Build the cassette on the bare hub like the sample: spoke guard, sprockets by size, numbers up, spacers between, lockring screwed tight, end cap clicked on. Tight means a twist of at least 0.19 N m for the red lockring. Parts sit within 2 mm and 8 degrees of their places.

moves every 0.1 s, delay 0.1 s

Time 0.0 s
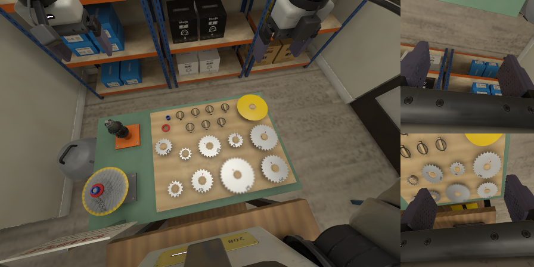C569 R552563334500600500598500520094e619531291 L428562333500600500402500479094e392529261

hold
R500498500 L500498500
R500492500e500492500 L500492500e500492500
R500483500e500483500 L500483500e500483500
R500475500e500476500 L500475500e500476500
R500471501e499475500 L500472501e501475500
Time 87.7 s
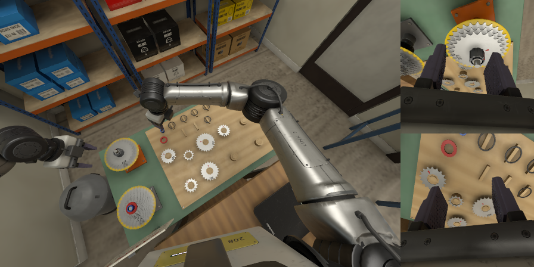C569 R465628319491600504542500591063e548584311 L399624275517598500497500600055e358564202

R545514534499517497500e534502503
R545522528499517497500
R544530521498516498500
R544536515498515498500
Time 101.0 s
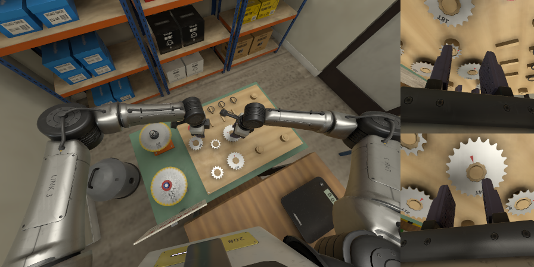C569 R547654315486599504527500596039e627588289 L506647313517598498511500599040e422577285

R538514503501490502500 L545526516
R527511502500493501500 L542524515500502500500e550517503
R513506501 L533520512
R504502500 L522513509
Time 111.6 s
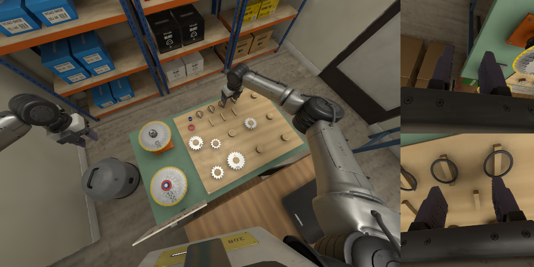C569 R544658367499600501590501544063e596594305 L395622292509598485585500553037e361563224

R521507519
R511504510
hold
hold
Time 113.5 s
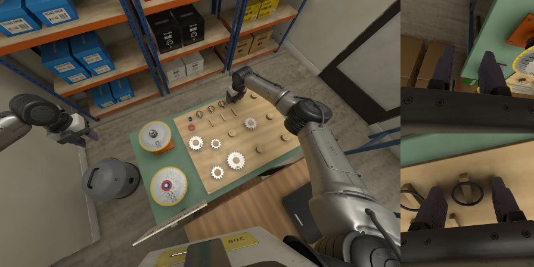C569 R551668373500600500590500543062e590598305 L395623292509598485585500553037e361563224

hold
hold
hold
R500499500
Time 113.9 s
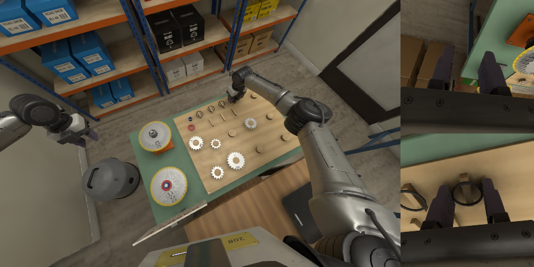C569 R551668373500600500590500543041e590598305 L395623292509598485585500553037e361563224

R500493500
R500486500500500500490
R500481500
R501483500
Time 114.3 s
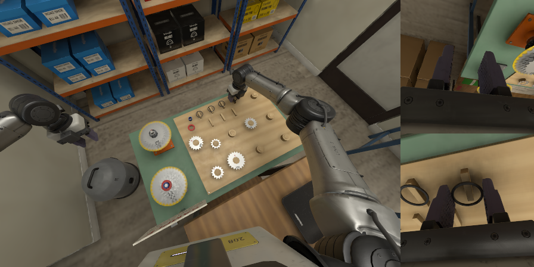C569 R551664373500600500590500543041e591597306 L395623292509598485585500553037e361563224

R500489500
hold
hold
hold
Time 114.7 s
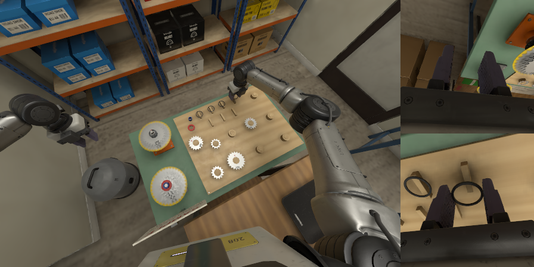C569 R551660373500600500590500543040e593595306 L395623292509598485585500553037e361563224

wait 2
R492496495
R482491488
R471485481e502493502
R463481476
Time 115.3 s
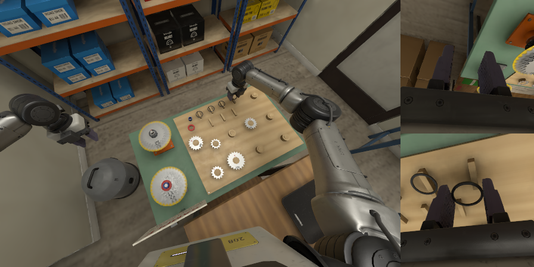C569 R547658371500600500590500543040e594594306 L395623292509598485585500553037e361563224

R457478472
R455477471
R455477471
R455477471
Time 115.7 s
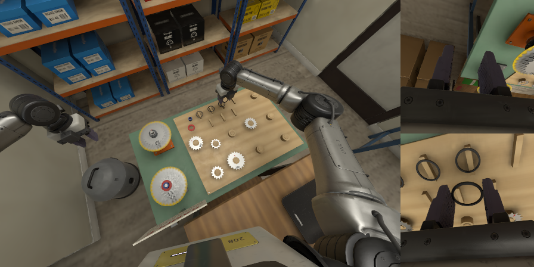C569 R531650360500600501590500543040e592592307 L395623292509598485585500553037e361563224

R455477471e481492508
R455477471
R455476471
R455477471
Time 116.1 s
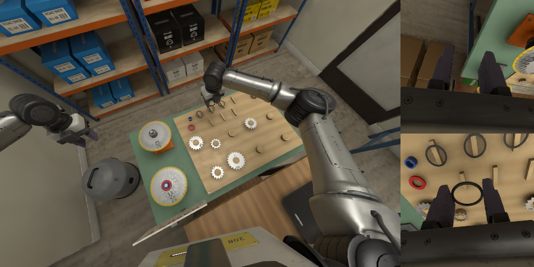C569 R513640348500600500590500543040e585589310 L395622292509598485585500553037e361563224

R455477471
R455478471
R454479470e464490505
R453482470
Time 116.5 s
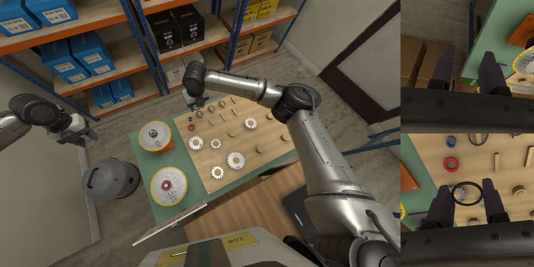C569 R495631336500600500590500543040e573587312 L395622292509598485585500553037e361563224

R453487469
R452493469
R451499468
R451504469
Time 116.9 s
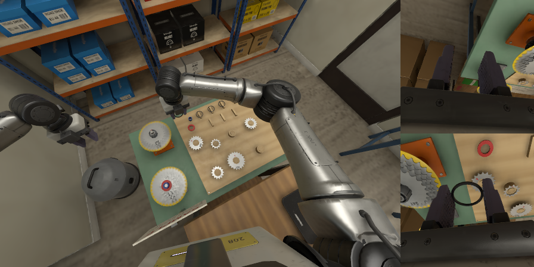C569 R476625323500600500590500543040e556585312 L395623292509598485585500553037e361563224

R452507469
R454508470
R463511476e465503488
R475514484
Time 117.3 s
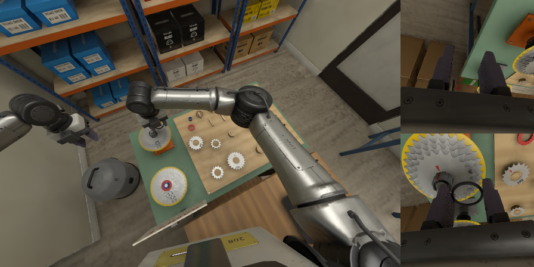C569 R456628310500600500590500543040e537587308 L395623292509598485585500553037e361563224

R489516492
R497516497
R500511500
hold
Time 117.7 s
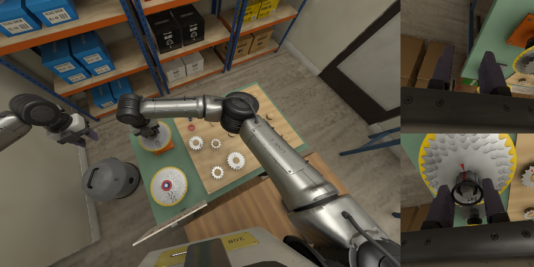C569 R449634305500600500590500543040e531589305 L395623292509598485585500553037e361563224

hold
hold
R501501500
R501503500
R500504500
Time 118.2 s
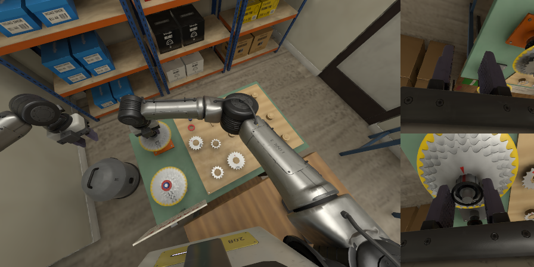C569 R449635306500600500590500543040e531590304 L395623292509598485585500553037e361563224

R500503500
R500503500
R500503500
hold
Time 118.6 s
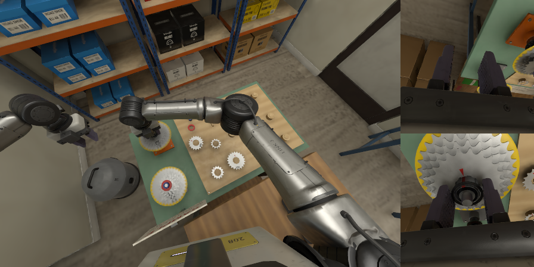C569 R449636305500600500590500543040e531591304 L395623292509598485585500553037e361563224

hold
hold
R500506500
R500511500500500500511
R500510500
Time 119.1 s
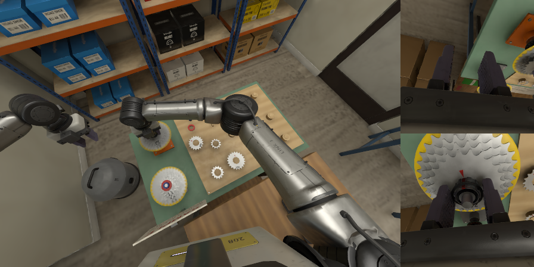C569 R449637306500600500590500543040e531591304 L395623292509598485585500553037e361563224

hold
hold
hold
hold
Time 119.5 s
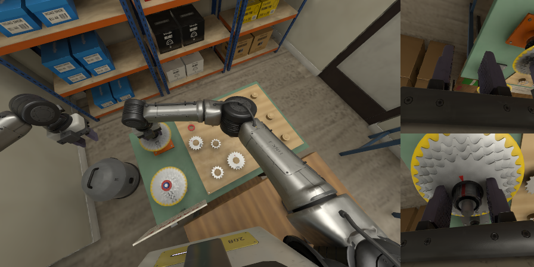C569 R449640306500600500590500543052e531593303 L395623292509598485585500553037e361563224

hold
hold
R500491500
R501480500500500500503
R504471500
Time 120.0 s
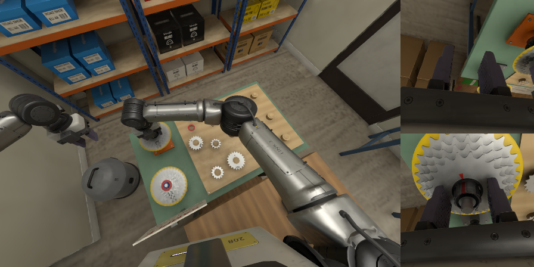C569 R449638305500600500590500543051e531592304 L395623292509598485585500553037e361563224

R510470498500500500519
R526478493e523491511
R542490489500501500523e540498513
R552499487
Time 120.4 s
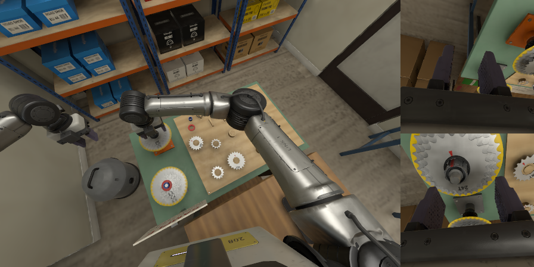C569 R456627304500600500590500543074e536588307 L395622292509598485585500553037e361563224

R554503486499501499513
R553506486
R552510486499501500500
R551515487500501500500
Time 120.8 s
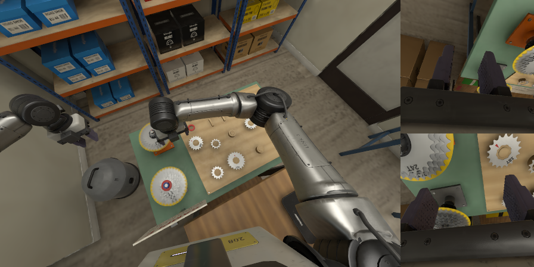C569 R478629299500600500591500542092e556590311 L395623292509598485585500553037e361563224

R550519487
R549522487499501499500e548510493
R548522487e548509491
R549523487500501500500e549509487
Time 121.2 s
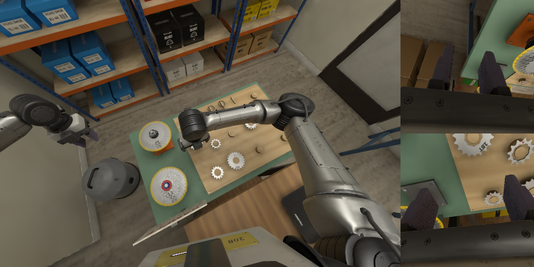C569 R498636294500600500591500541092e576595309 L395623292509598485585500553037e361563224

R549523487500501500500
R548523487
R548523488500501499500
R548523488500501499500
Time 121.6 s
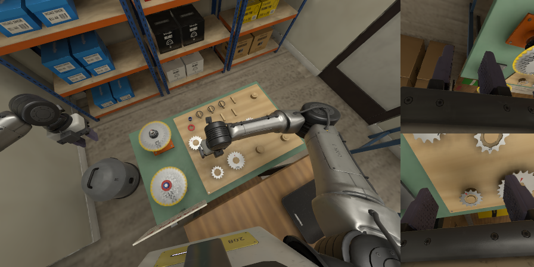C569 R518646289500600500592500540092e596599303 L395623292509598485585500553037e361563224

R548522488
R546522488499501500500
R543520489
R535516491500501500500e533493477
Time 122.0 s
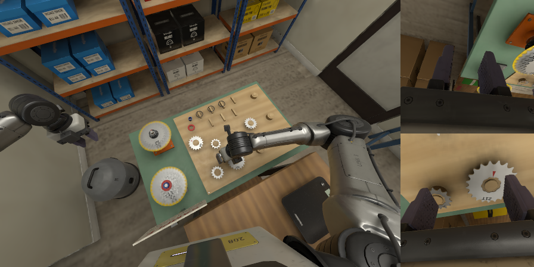C569 R537655284500600500592500538092e616600292 L395623292509598485585500553037e361563224

R525511493
R513506497
hold
hold
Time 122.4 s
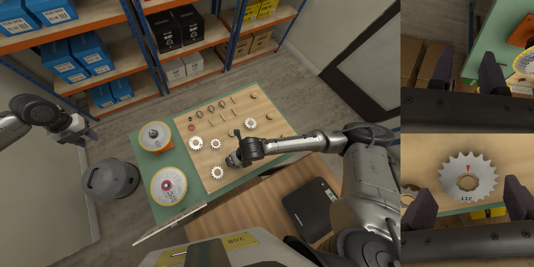C569 R546659282500600500593500538092e627597285 L395623292509598485585500553037e361563224

hold
R501508500500499500500
R501515500500498500500
R500518499500498500500
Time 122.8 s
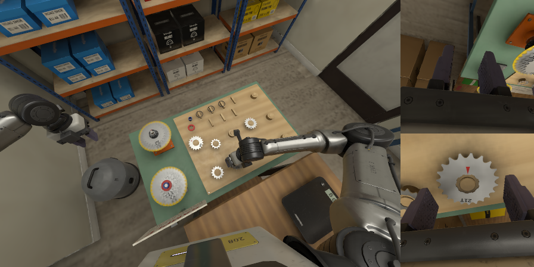C569 R547661282500600500592500539092e627598285 L395623292509598485585500553037e361563224

R500515499
R500509500
hold
hold
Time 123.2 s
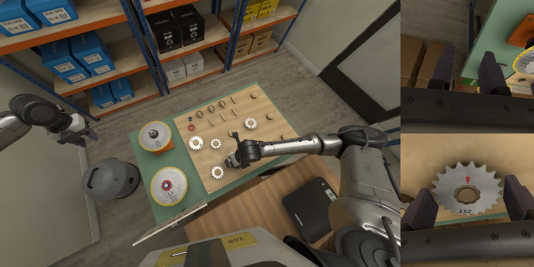C569 R547666282500600500592500540092e626600284 L395623292509598485585500553037e361563224

R500500500500499500487
hold
hold
hold
hold
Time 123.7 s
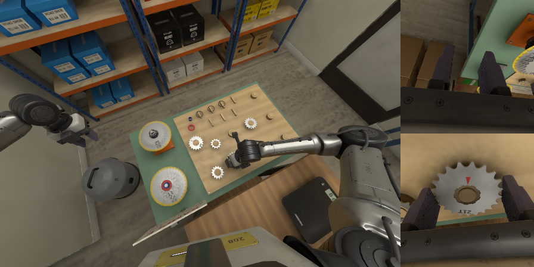C569 R547666282500600500591500541087e626600284 L395623292509598485585500553037e361563224

hold
R500498500
R500492500500500500490
R500486500
R500482501
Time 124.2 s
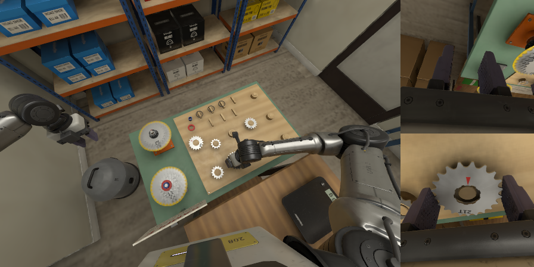C569 R547664281500600500591500541086e626600284 L395622292509598485585500553037e361563224

R500483500
R500489500
hold
hold
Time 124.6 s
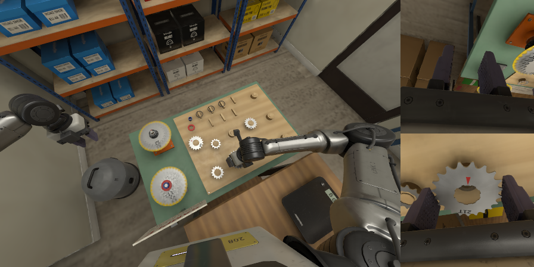C569 R547658282500600500591500541086e627597285 L395623292509598485585500553037e361563224

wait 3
R490496502
R479492505500498500500
R464487510500496500500e465503527
R455484512500495500500
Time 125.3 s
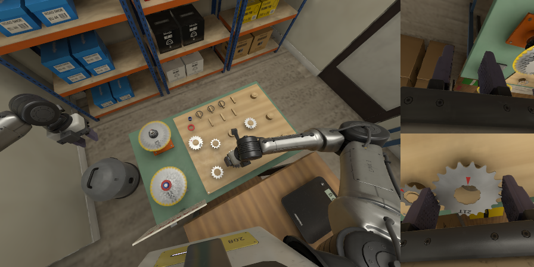C569 R543657282500600500591500542086e623598287 L395623292509598485585500553037e361563224

R449481514500495500500
R447481514500495500500
R446481514500495500500
R446481514501495500500
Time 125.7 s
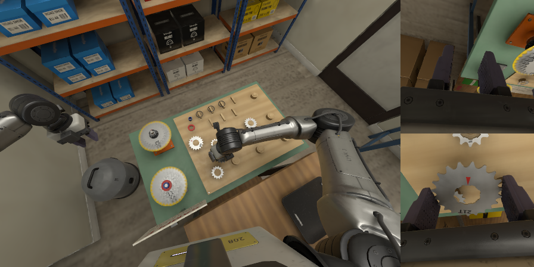C569 R523650287500600500588500548086e604599300 L395623292509598485585500553037e361563224

R447481514501494500500
R447481513500494501500e447489517
R447481514500494501500
R447480514500495500500
